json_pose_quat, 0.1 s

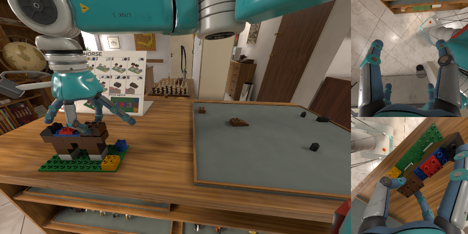R 476 -37 935, 2 1 -100, 81 -59 1, 25, tips 0 -17 122, 98 0 107, 0 21 122, -99 0 106. L 306 326 1307, -1 0 -100, 0 -100 0, 126, tips 0 73 123, 73 0 123, 0 -73 123, -73 0 123. Base. Head -35 28. Camera 151 -53 1093, 72 -51 -46, -58 -82 0
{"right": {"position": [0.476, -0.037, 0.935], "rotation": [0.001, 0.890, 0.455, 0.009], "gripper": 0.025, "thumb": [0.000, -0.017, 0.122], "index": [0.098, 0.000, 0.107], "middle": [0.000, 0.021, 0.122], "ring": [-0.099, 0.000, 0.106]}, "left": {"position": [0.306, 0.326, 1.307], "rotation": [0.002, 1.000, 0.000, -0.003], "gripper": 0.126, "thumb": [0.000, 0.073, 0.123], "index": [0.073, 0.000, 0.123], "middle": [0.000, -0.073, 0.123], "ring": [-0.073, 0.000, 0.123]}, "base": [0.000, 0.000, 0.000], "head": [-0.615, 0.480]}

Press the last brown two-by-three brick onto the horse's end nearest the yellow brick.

{"right": {"gripper": 0.010, "thumb": [0.000, 0.010, 0.104], "index": [0.098, 0.000, 0.106], "middle": [0.000, -0.019, 0.089], "ring": [-0.098, 0.000, 0.106]}, "left": {"position": [0.306, 0.326, 1.308]}, "head": [-0.614, 0.481]}
